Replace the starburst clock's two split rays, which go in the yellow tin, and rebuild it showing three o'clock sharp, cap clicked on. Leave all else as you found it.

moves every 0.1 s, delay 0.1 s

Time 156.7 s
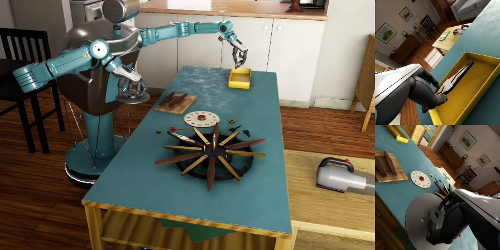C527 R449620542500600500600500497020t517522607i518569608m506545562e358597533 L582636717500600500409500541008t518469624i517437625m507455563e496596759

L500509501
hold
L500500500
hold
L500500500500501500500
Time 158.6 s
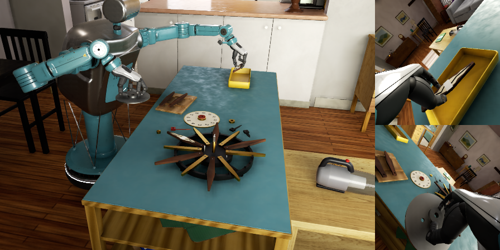C527 R449620542500600500600500497020t517522607i518569608m506545562e358597533 L582642718500600500410500544008t517468624i517436625m507455563e495598759

L499521500
L500521500
L500521500
L500516500
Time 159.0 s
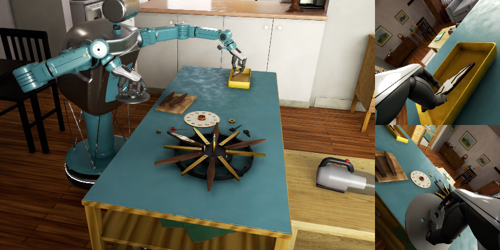C527 R449620542500600500600500497020t517522607i518569608m506545562e358596533 L581650718500600500410500544008t517468624i517436625m507455563e495599759

L500511500
L500508500
L500505500
hold
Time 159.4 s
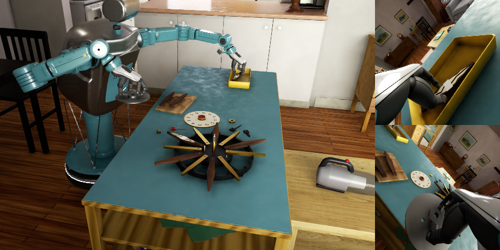C527 R449620542500600500600500497020t517522607i518569608m506545562e358596533 L581655717500600500410500544008t517468624i517436625m507455563e495601759

hold
Lt501488496i501512496
Lt500499500i500501500
L500500500t500501500i500499500
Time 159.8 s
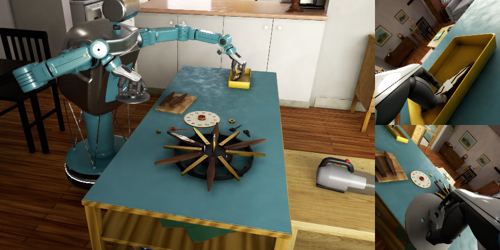C527 R449620542500600500600500497020t517522607i518569608m506545562e358596533 L581655717500600500410500544008t517469624i517436625m507455563e495601759

L500498500
L500492500i500499500
L500485500t500501500i500499500
L500478500t500508500i500493500m500501503
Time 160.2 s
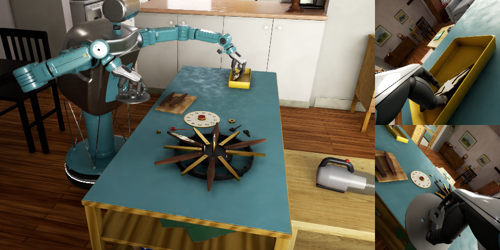C527 R449620542500600500600500497020t517522607i518569608m506545562e358596533 L581653717500600500410500544011t517471624i517434625m507455563e495601759

L499474499t499509500i499492500m500501506
L491476492t499507500i499494500
L482479483t499502500i499499500m499500506
L472484473500499500500m499500506
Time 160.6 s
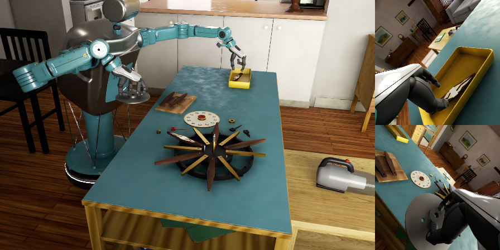C527 R449620542500600500600500497020t517522607i518569608m506545562e358596533 L579644715500600500410500544022t516479624i516427625m507456569e494598760

L465489465500498500500
L461493462m500500502e495495506
L460495461500499500500m500500501
L460496462500499500500
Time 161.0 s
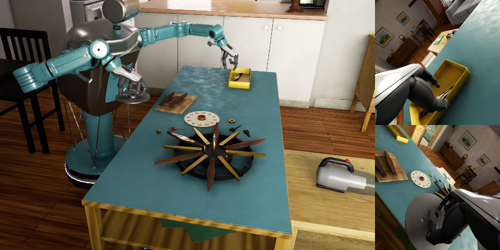C527 R449620542500600500600500497020t517522607i518569608m506545562e358597533 L564639701501600500410500543021t515478624i516428625m506456573e492597763

L460496461500499500500
L460498460500498501500
L461499460
L461499461499499501500e513494483
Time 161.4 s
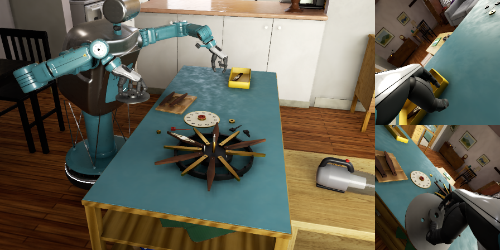C527 R449620542500600500600500497020t517522607i518569608m506545562e358597533 L547638684501600501409500540021t515478624i516428625m506457574e493596762

L460499461499499500500e515492479
L460499461500499500500
L460501461500498501500
L460500461
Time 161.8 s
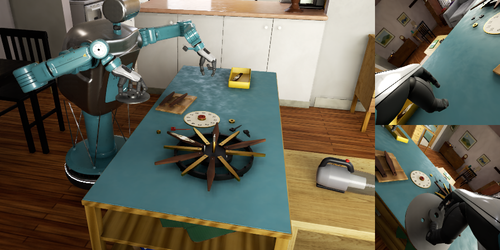C527 R449620542500600500600500497020t517522607i518569608m506545562e358597533 L530638668501600500408501539021t515478624i516428625m506457574e500593753

L460500461500499500500e520492457
L460501461500499500500e518491451
L461502461500498500500e516492447
L460502461e512494443
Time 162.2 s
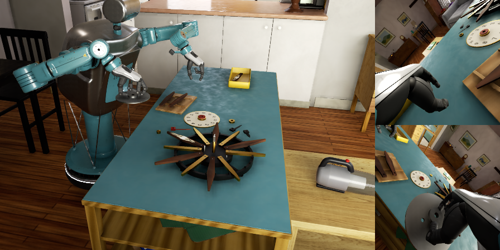C527 R449620542500600499600500497020t517522607i518569608m506545562e358597533 L512638652501600500407501537021t515478624i516428625m506457574e508590735

L460502461500499501500e507495439
L460503461500499501500e502496438
L461504461500498500500e497495437
L462504462e491487441
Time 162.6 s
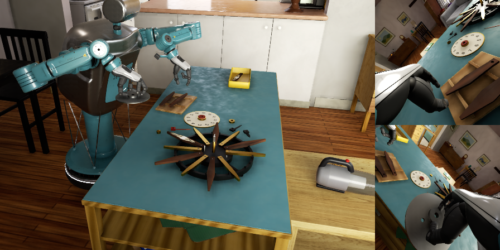C527 R449620542500600499600500497020t517522607i518569608m506545562e358597533 L495639635500600501406500535021t515478624i516428625m506457574e511588709

L464504465499499500500e486487446
L468505470e486495455
L474506475e486495464
L482506482e487492474
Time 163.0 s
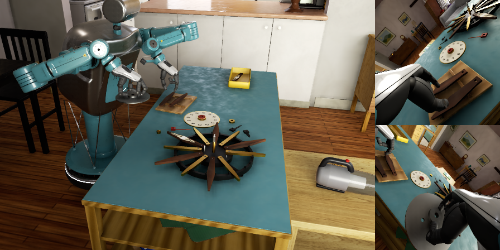C527 R449620542500600499600500497020t517522607i518569608m506545562e358597533 L481641621501600500406500533021t515478624i516428625m506457574e505584686

L489505489500499500500e491493484
L495503495e495497492
Le499499498
hold
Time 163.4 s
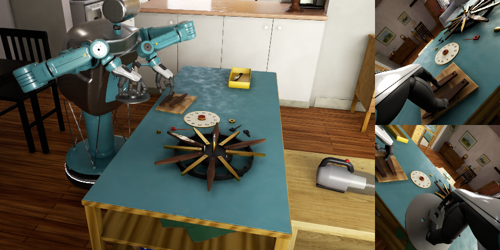C527 R449620542500600500600500497020t517522607i518569608m506545562e358597533 L476643617501600500405501532021t515478624i516428625m506457574e501582678

hold
L500500500
L500502500
L501504500500501501500
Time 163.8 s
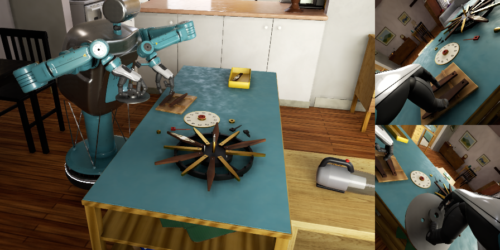C527 R449620542500600500600500497020t517522607i518569608m506545562e358597533 L476643617501600500405501532021t515478624i516428625m506457574e501582678

L501507500
L501510500
L500513500
L500514500
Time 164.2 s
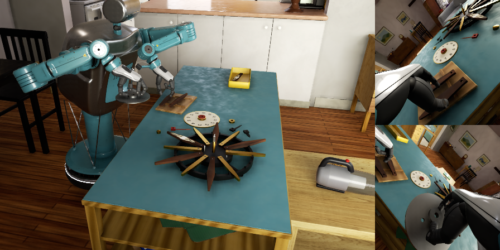C527 R449620542500600500600500497020t517522607i518569608m506545562e358597533 L477646617500600500406500533021t515478624i516428625m506457574e502584678

L500513500
L500510500
L500507500t500495500i500505500
L500505500
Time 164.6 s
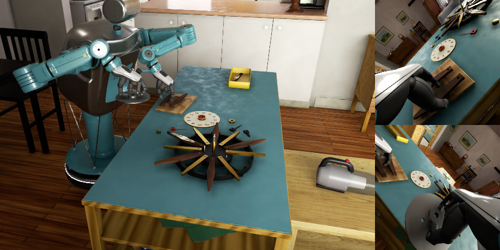C527 R449620542500600500600500497020t517522607i518569608m506545562e358597533 L477651617500600500406500533021t515478624i516428625m506457574e502587677

hold
Lt500496500i500505500
Lt500496500i500505500
hold
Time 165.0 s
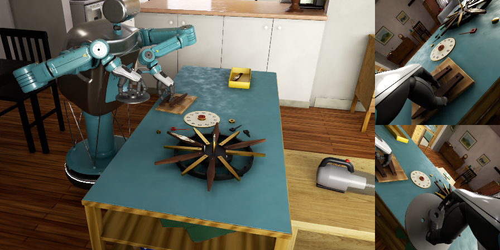C527 R449620542500600500600500497020t517522607i518569608m506545562e358597533 L477652617500600500406500533012t516473624i516434626m506457574e502588677

Lt500496500i500505500
Lt500498499i500504499
Lt500492498i501509497m500500498
Lt501486496i502514495m500500497
L500495500t501484495i502514495
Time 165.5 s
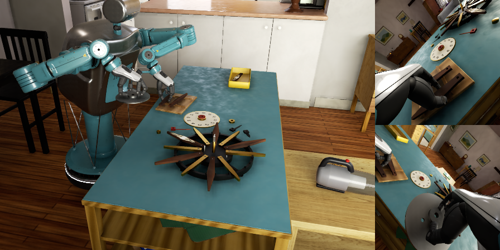C527 R449620542500600500600500497020t517522607i518569608m506545562e358597533 L477652617500600500406500533009t515471624i516437625m506456573e502588677

L500488501t501484495m500500497
L500482501i502514496m500500497e499487504
L500477500m500500497e499484505
L500468500m500500497e498482505
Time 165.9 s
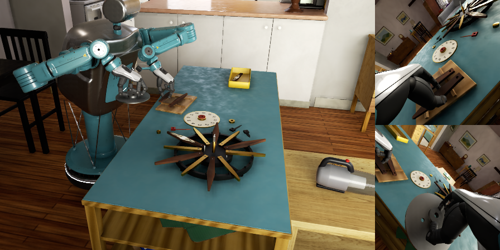C527 R449620542500600500600500497020t517522607i518569608m506545562e358597533 L477647617500600500406500533008t515470624i516437625m506456569e502585678

L500462500e498479507
L500461500i502515495m500500497e495474507
L500465500e492470507
L500474500m500500497e493476506
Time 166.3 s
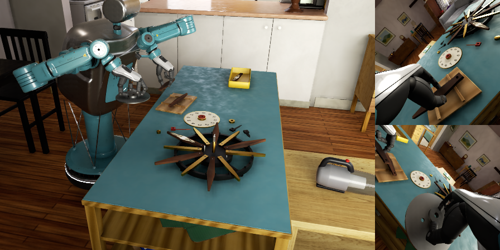C527 R449619542500600500600500497020t517522607i518569608m506545562e358597533 L477631617500600500406500533008t515469624i516437625m506456566e501576680

L500483500e496485505
L500491500
Lm500499498
hold
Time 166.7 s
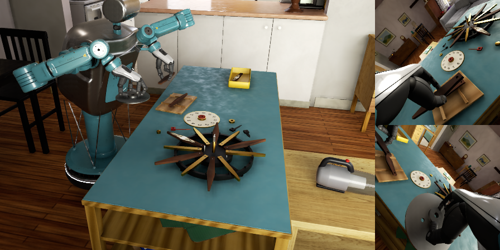C527 R449620542500600500600500497020t517522607i518569608m506545562e358597533 L477625617500600500406500533008t515470624i516437625m506456564e499569682

hold
B501498500
B504494498
B508488496
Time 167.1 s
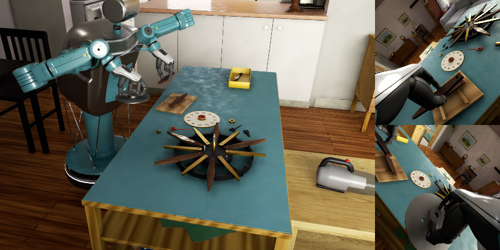C527 R449619542500600499600500497020t517522607i518569608m506545562e358597533 L477625617500600500406500533008t515470624i516437625m506455562e499569682

B512482494
B516476492
B520470490
B524464489
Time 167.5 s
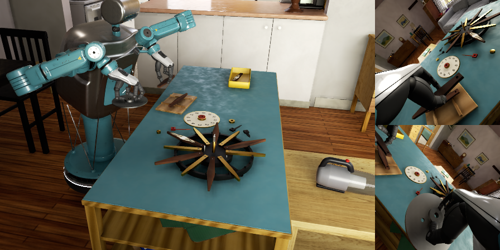C527 R447619529500600499600500494020t517522607i518569608m506545562e356597524 L477625604500600500406500535008t515470624i516437625m506455562e500569671

B527460487
B529456486
B531452485
B533448483
